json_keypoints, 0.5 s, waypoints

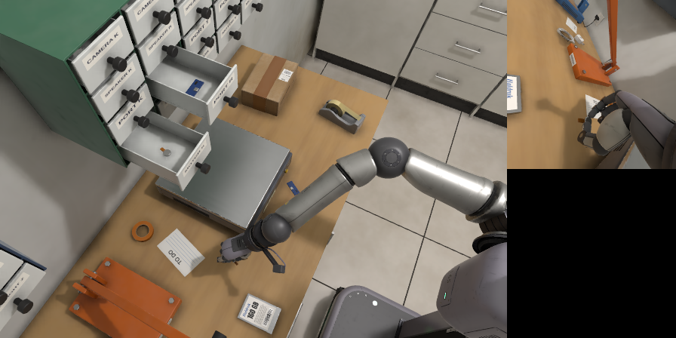R 592 126 76, 7 4 -100, 79 60 8, 4, tips 14 26 91, 15 50 92, 5 37 56, -8 35 51. Camera 430 341 1052, 22 -44 -87, -89 -46 1
{"arm": {"points": [583.2, 120.7, 196.0, 582.4, 118.2, 75.4, 601.6, 132.8, 77.4], "thumb": [14.4, 26.4, 90.5], "index": [15.1, 49.5, 91.8], "middle": [5.4, 36.8, 56.5], "ring": [-8.4, 34.9, 50.6]}}

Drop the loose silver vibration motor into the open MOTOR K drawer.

{"arm": {"points": [563.5, 96.4, 327.0, 587.9, 105.4, 209.4, 605.0, 114.7, 215.3], "thumb": [14.6, 29.4, 89.0], "index": [16.1, 45.5, 90.8], "middle": [5.4, 36.8, 55.4], "ring": [-8.4, 34.2, 50.4]}}
